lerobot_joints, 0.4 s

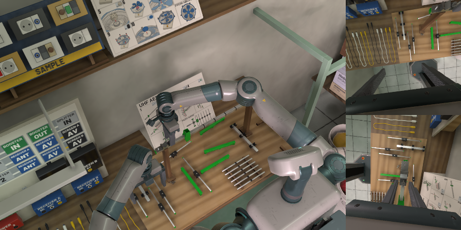R joints 107 -6 -101 65 -69 86 -20, 636 137 320, 0 0 -100, 100 -4 0, 37. L joints 119 68 -97 127 111 -100 60, 433 360 368, 0 0 -100, 0 -100 0, 128. Torso joints 757. Base. Camera -242 569 1666, 57 -30 -77, -53 -85 -6
{"right_j1.pos": 107.4, "right_j2.pos": -5.5, "right_j3.pos": -101.4, "right_j4.pos": 64.8, "right_j5.pos": -68.9, "right_j6.pos": 85.8, "right_j7.pos": -19.6, "right_grip.pos": 29, "left_j1.pos": 119.3, "left_j2.pos": 68.4, "left_j3.pos": -96.7, "left_j4.pos": 126.9, "left_j5.pos": 111.0, "left_j6.pos": -100.0, "left_j7.pos": 59.6, "left_grip.pos": 100, "t1.pos": 756.8, "forward.pos": 0.0, "left.pos": 0.0, "turn_left.pos": 0.0}

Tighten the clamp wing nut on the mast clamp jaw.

{"right_j1.pos": 107.3, "right_j2.pos": -5.3, "right_j3.pos": -101.2, "right_j4.pos": 65.1, "right_j5.pos": -69.1, "right_j6.pos": 85.8, "right_j7.pos": -22.0, "right_grip.pos": 29, "left_j1.pos": 119.2, "left_j2.pos": 68.4, "left_j3.pos": -96.7, "left_j4.pos": 126.9, "left_j5.pos": 111.0, "left_j6.pos": -100.0, "left_j7.pos": 59.6, "left_grip.pos": 100, "t1.pos": 756.8, "forward.pos": 0.1, "left.pos": 0.0, "turn_left.pos": 0.0}
